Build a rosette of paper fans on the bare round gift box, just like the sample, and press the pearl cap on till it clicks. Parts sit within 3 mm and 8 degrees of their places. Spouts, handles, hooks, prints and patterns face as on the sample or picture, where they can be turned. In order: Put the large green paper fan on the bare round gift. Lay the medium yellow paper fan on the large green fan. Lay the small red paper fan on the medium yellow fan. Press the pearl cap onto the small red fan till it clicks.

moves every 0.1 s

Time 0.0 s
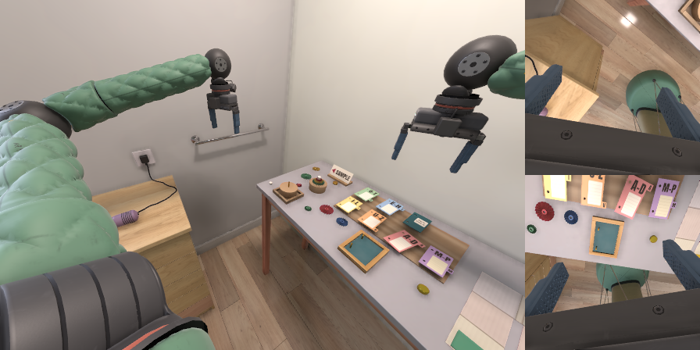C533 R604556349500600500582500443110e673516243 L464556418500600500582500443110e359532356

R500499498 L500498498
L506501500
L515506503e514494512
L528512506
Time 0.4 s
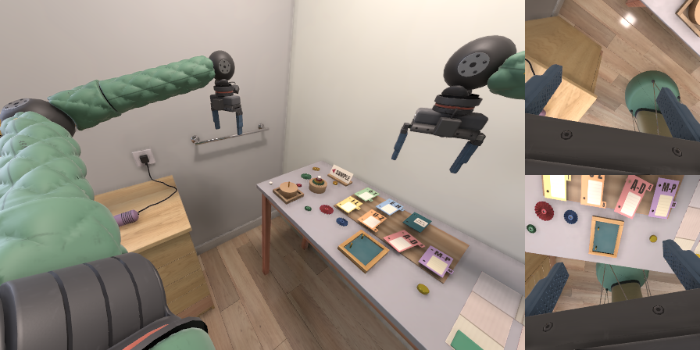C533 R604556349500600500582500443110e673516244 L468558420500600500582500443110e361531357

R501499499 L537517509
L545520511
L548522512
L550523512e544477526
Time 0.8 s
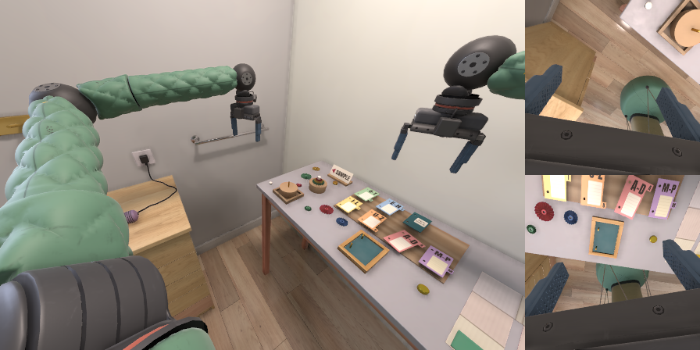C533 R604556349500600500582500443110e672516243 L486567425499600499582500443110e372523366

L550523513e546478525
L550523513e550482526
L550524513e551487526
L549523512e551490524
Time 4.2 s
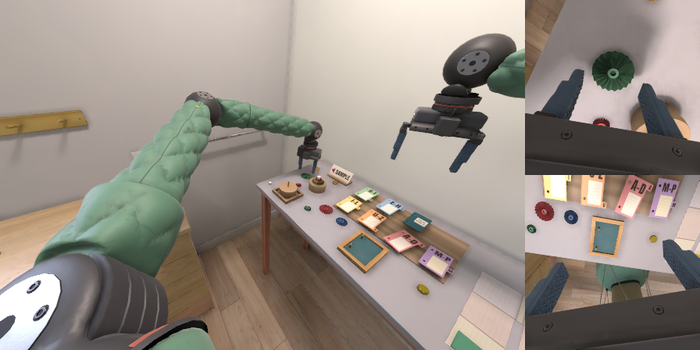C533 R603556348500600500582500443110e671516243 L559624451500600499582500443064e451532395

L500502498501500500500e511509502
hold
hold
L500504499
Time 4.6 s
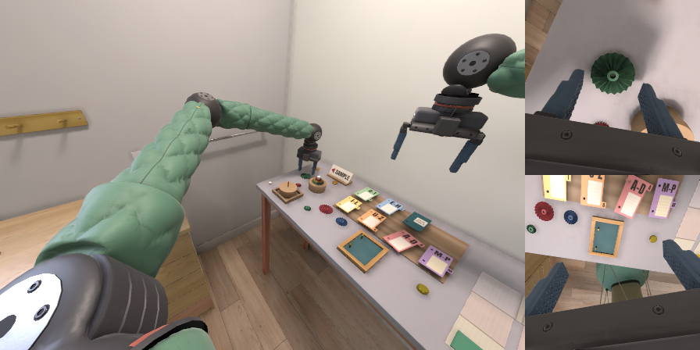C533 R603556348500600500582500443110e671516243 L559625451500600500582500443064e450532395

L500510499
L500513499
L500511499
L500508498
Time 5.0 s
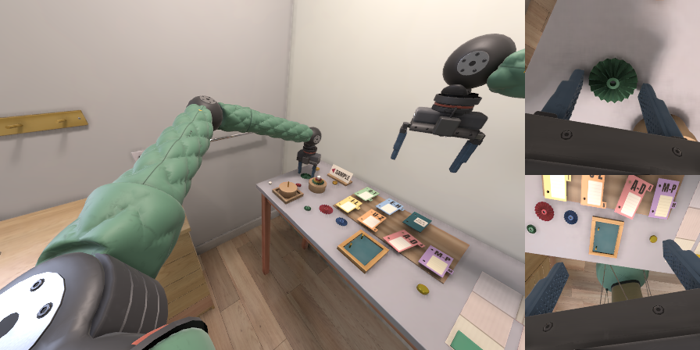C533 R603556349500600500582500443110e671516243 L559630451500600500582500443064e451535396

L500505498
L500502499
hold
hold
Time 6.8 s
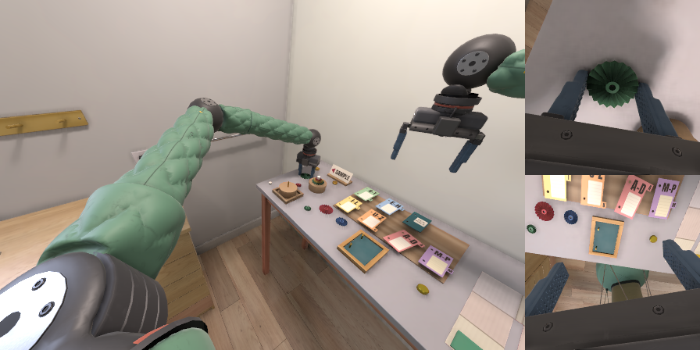C533 R603556349500600500582500443110e671516243 L559632451500600500582500443056e451535396

L501474498
L500468498
L498460495e504488498
L494458491500499500500e498485497
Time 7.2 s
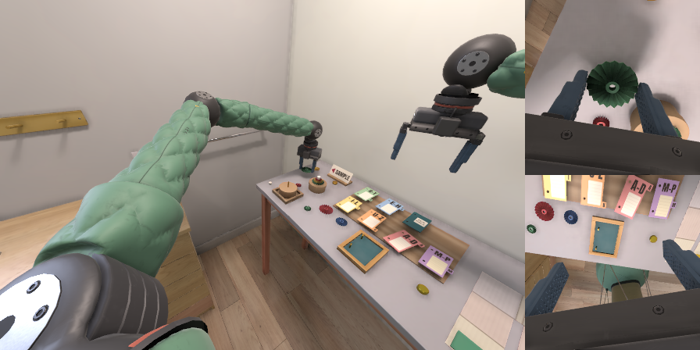C533 R603556348500600500582500443110e671516243 L559620450500600500582500443056e449530395

L485463479500498500500e485484496
L475475468500498500500e474489496
L468488460500498501500e468493495
L467495458500498501500e466497495
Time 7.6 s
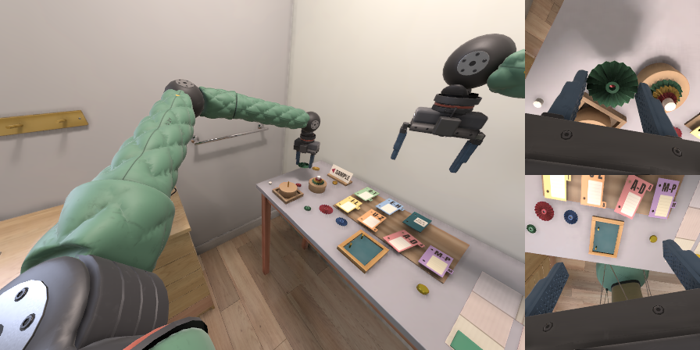C533 R603556348500600500582500443110e671516243 L551609440500600501584500445056e436522392

L467498457500498500500e467499495
L469499458500498500500e469500494
L472500461499498500500e473502494
L475499466499498500500
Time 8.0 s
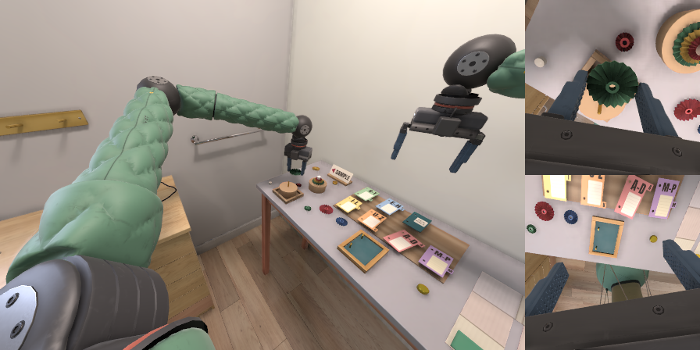C533 R603556349500600500582500443110e672516243 L538609423500600501585500448056e420521389

L479500472
L483502477500499501500
L488505483
L493506490
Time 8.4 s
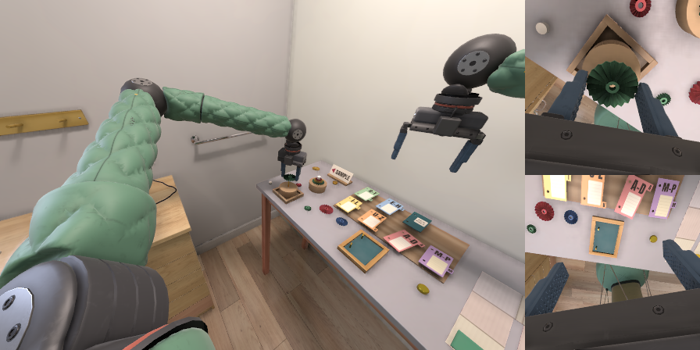C533 R603556349500600500582500443110e672516244 L531610414500600501586501449056e411522387

L498504495
hold
L500498498
hold
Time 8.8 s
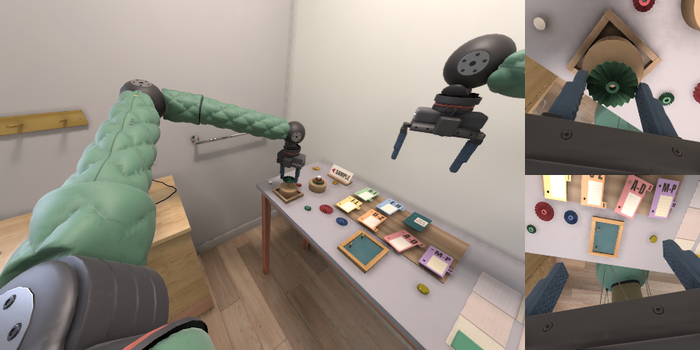C533 R603556349500600500582500443110e672516243 L530612413500600501586501449056e411523386

hold
L500500499
L501501499
L501503498e508500503
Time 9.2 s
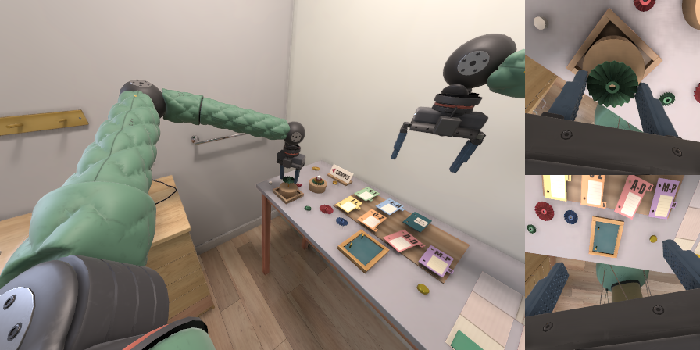C533 R603556349500600500582500443110e672516243 L530612413500600501586501449056e411523387

L501503498
L500504498
L500504499e505513505
L500504499e504518506
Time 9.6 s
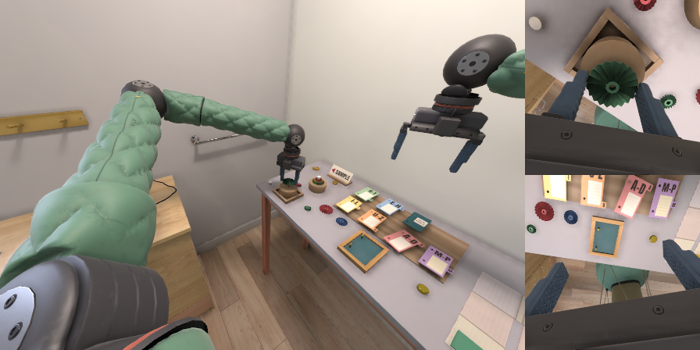C533 R603556349500600500582500443110e672516244 L530615413500600501586501449056e411524387

L500504499e503515505
L500504499500499500497e505509504
L500504498
L500503498500500500500
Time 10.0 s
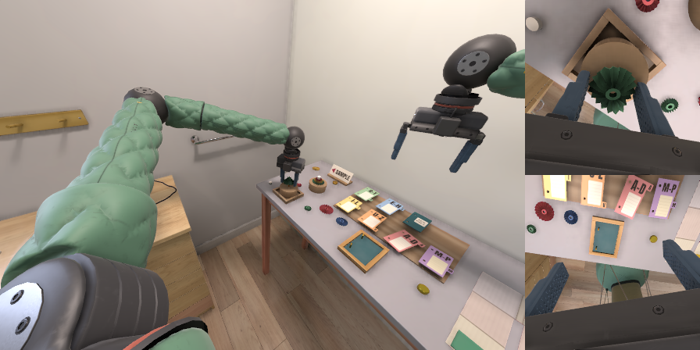C533 R603556349500600500582500443110e672516243 L530617413500600500587501450051e411528388

L500503498
hold
L500500499
hold
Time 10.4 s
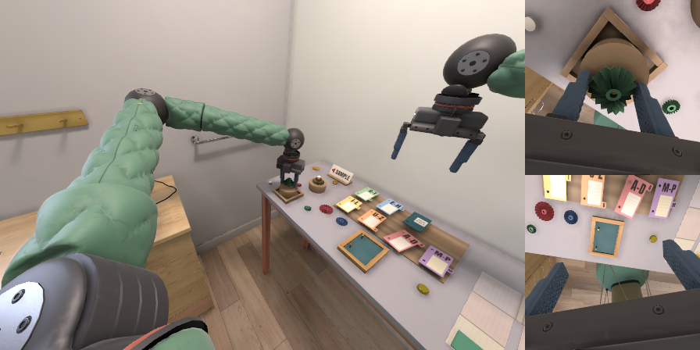C533 R603556349500600500582500443110e672516243 L530618413500600500586500450051e411529388

L500499498
L501501498
L501503499
L501504499
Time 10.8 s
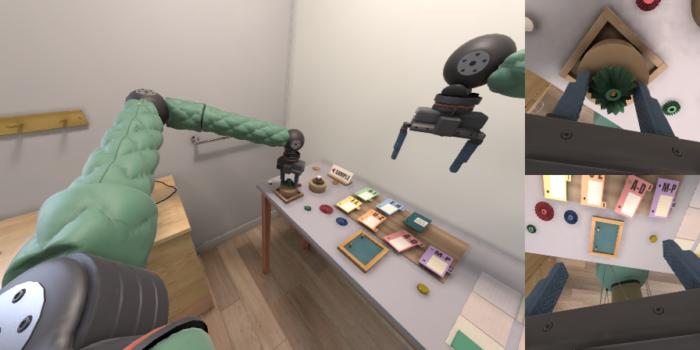C533 R603556349500600500582500443110e672516243 L530619413500600500586500450051e411529388

L501503499
hold
hold
hold
L500498498500500500510
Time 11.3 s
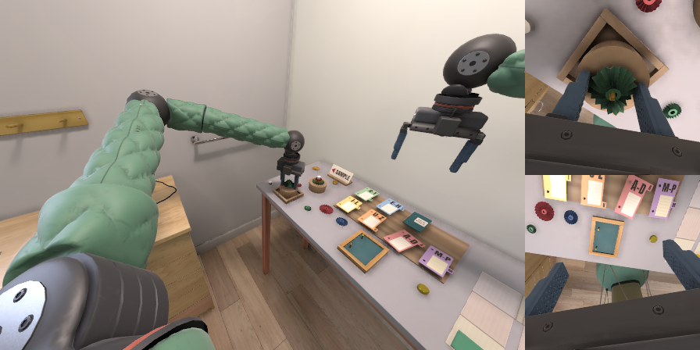C533 R603556349500600500582500443110e672516243 L531621413500600500586500450051e411530388

hold
L500499499
hold
hold
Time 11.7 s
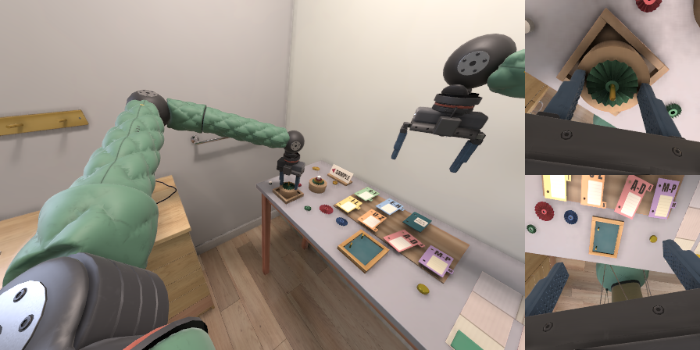C533 R603556349500600500582500443110e672516243 L531621413500600500586500450061e411530388

hold
L500488498
L502477500
L509470509
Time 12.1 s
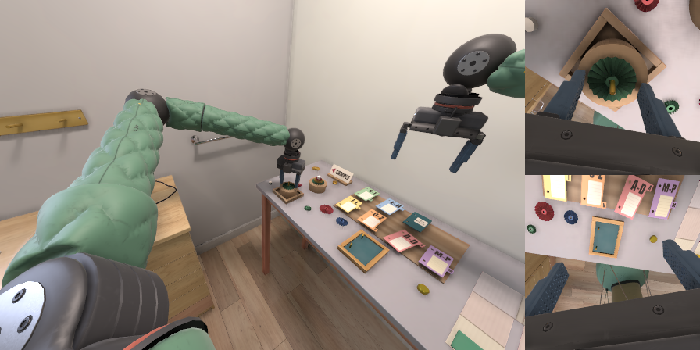C533 R603556349500600500582500443110e672516243 L531617413500600500586500450061e411529388

L518472520500501500497e525489505
L527482531e538493509
L534491539500502500500e546500512
L535498542500502500497e549504512
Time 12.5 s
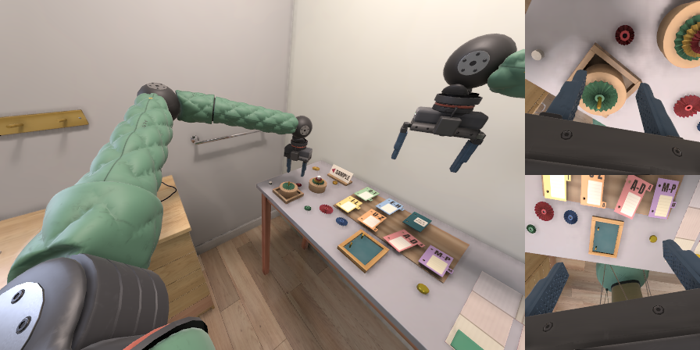C533 R604556349500600500582500443110e672516244 L541609425500600499586500448058e422525391

L535498541501502499494e551505511
L535498541e553508510
L535498541501501500500e557511509
L535498540501501500500e558512507
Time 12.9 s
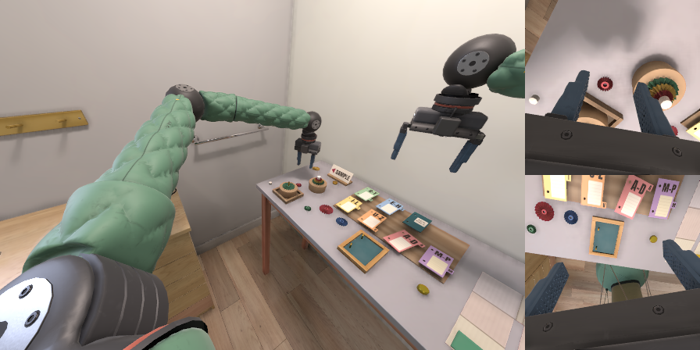C533 R603556349500600500582500443110e671516243 L555610442500600499585500447052e440527394

L536498541501502500500e560516505
L535498541e562520504
L535500542501502500497e566522501
L533506539501501500497e567525498
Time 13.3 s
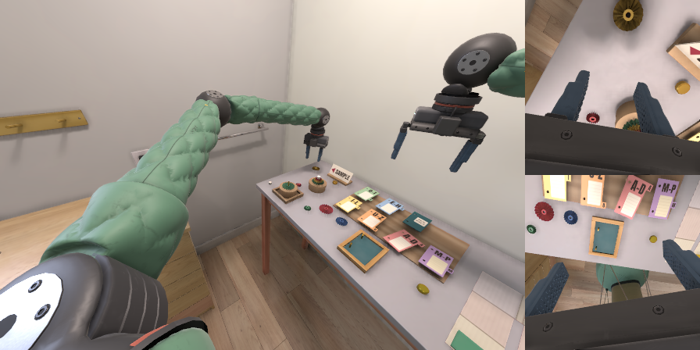C533 R603556349500600500582500443110e671516243 L569609460500600499583500445052e461531395

L530515534501501499500e566531497
L520525523e551533497
L509532511501501500500e533532497
L501528503e521526498
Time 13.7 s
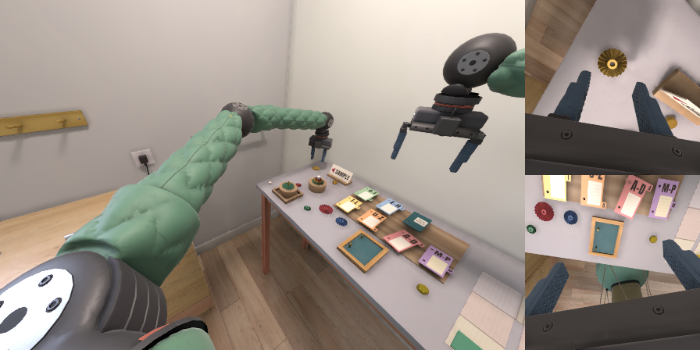C533 R603556348500600500582500443110e671516243 L578619470500600499583499444049e477540394

L499521500
L499510499
hold
L500499499
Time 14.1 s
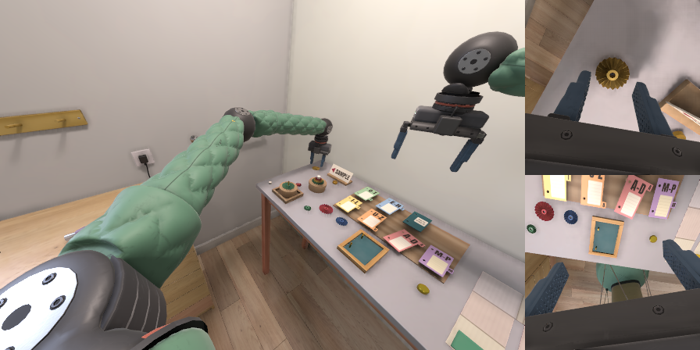C533 R603555348500600500582500443110e671515243 L578625471500600499582500443049e478543394

hold
hold
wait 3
L498498499
hold
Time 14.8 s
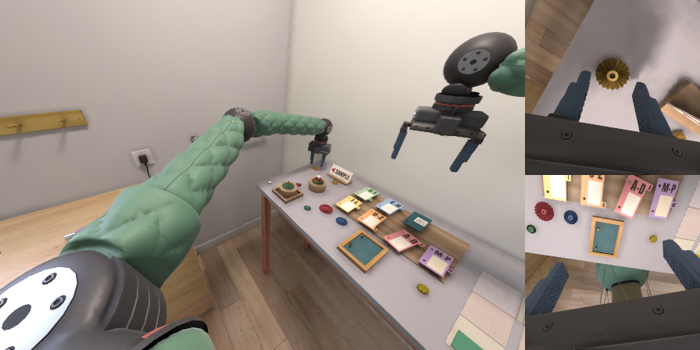C533 R603555348500600500582500443110e671515243 L578625471500600500582500443049e478543394

hold
L500497498
L500500498
L501506499
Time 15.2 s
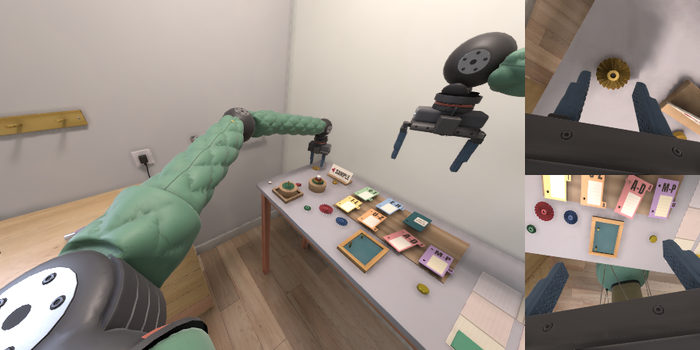C533 R603555348500600500582500443110e671515243 L578626471500600500582500443049e478543395

L501510499
L501511499
L500509499
L499507498
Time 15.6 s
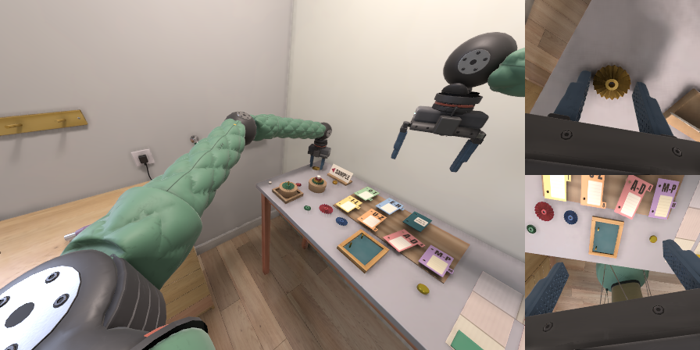C533 R603555348500600500582500443110e671515243 L578630471500600500582500443049e479546394

L499503498
hold
hold
L500498499501500500497
hold
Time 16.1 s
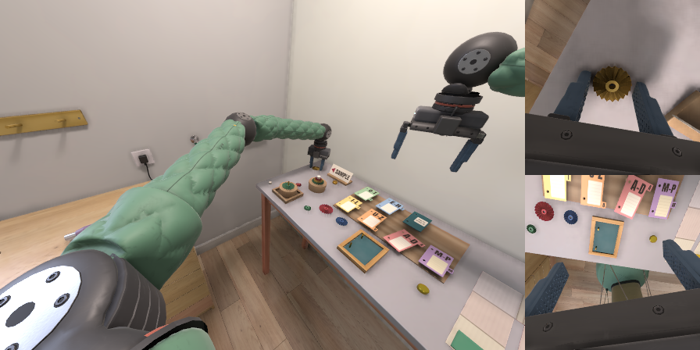C533 R603555348500600500582500443110e671515243 L578631471500600500582500443049e479547395

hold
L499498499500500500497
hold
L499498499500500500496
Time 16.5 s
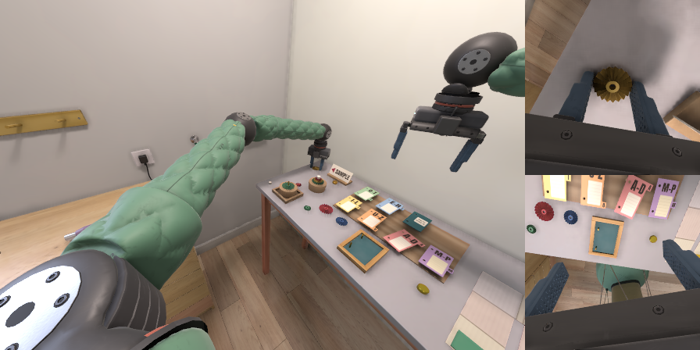C533 R603555348500600500582500443110e671515243 L578631471500600500582500443043e479547395

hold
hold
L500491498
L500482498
